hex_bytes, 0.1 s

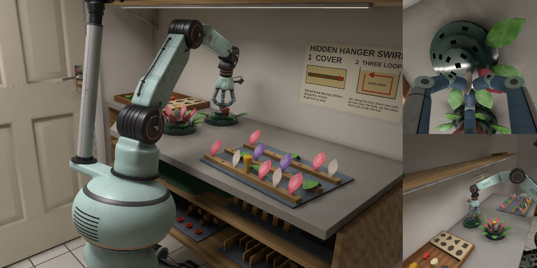R 108 409 1653, -6 99 15, -4 15 -99, 12, tips 0 -14 132, 12 7 132, -12 7 133. Base. Camera 499, 1 32 95, 100 -2 0

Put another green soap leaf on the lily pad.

7FE8037DC800800800EA9800800800800800800800800800800800800
